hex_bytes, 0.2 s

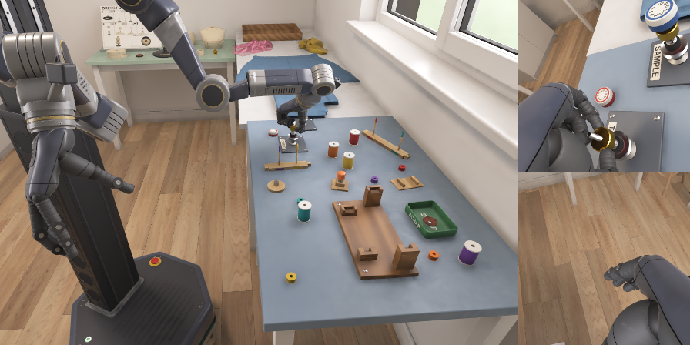R -238 336 373, 56 83 -3, -51 32 -80, 96, tips 15 -12 123, 21 106 124, 4 106 125, -13 107 122, -28 104 102. L 109 535 1014, 0 100 0, 64 0 -77, 11, tips 17 -28 107, 17 -65 108, 7 -43 74, -10 -40 66, -22 -39 60. Base. Camera 591, -1 57 82, 100 1 0

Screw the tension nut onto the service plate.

8008008008008008000008008008008008008008008008008008008008008008007FE7FE8017E97F9CCEFFF80B7FD7EA80B8047ED80080080080080080080A8007F2800800800
